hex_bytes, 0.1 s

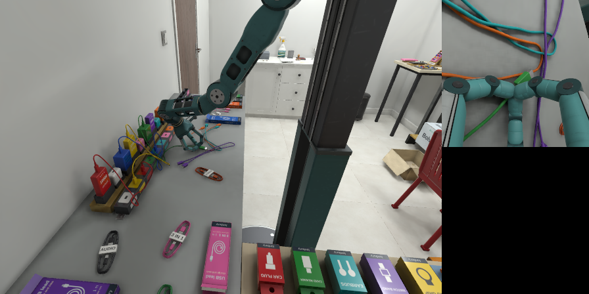R -94 572 915, 59 80 -11, 24 -31 -92, 1, tips 0 -10 136, 5 3 135, -9 5 136. Base. Camera 580, 1 53 85, 100 -1 0

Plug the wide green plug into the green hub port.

8238127CD800800800FFF80080080080C8088127F480980B800800800
